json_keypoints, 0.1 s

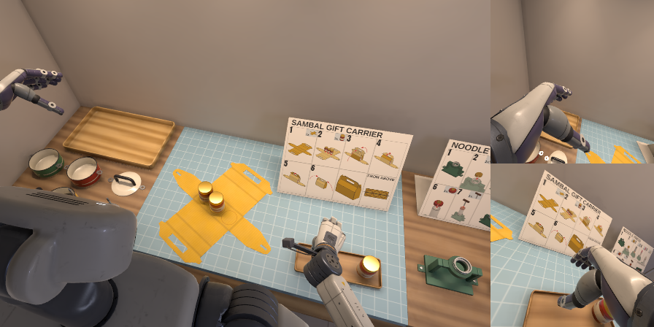R 411 -404 925, 32 2 -95, 88 -37 29, 76, tips 15 1 125, 21 92 125, 4 92 126, -13 92 121, -27 91 108. L 522 333 1316, 44 -64 -64, -88 -44 -17, 96, tips 15 12 123, 21 -106 124, 4 -106 125, -13 -107 122, -28 -104 102. Base. Camera -23 -234 1836, 60 9 -80, 15 -99 0
{"right": {"points": [372.8, -406.2, 1038.7, 368.4, -386.5, 911.2, 452.9, -421.6, 938.7], "thumb": [14.6, 1.3, 124.6], "index": [21.3, 91.9, 125.5], "middle": [3.8, 91.7, 125.6], "ring": [-12.6, 92.4, 121.4], "little": [-27.1, 91.4, 108.4]}, "left": {"points": [469.6, 409.1, 1392.1, 470.6, 307.5, 1305.8, 573.1, 358.1, 1325.4], "thumb": [15.0, 12.0, 123.1], "index": [21.1, -105.6, 124.2], "middle": [4.0, -106.2, 125.3], "ring": [-12.6, -106.9, 121.5], "little": [-28.2, -104.4, 102.2]}, "base": [0.0, 0.0, 0.000]}

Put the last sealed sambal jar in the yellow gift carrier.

{"right": {"points": [354.0, -461.0, 1037.7, 350.4, -441.3, 910.2, 433.5, -479.2, 937.6], "thumb": [14.6, 1.2, 124.7], "index": [21.3, 92.1, 125.5], "middle": [3.8, 91.7, 125.8], "ring": [-12.5, 92.3, 121.3], "little": [-27.8, 94.3, 107.1]}, "left": {"points": [469.8, 409.0, 1391.9, 470.9, 307.5, 1305.6, 573.4, 358.2, 1325.1]}, "base": [0.0, 0.1, 0.000]}
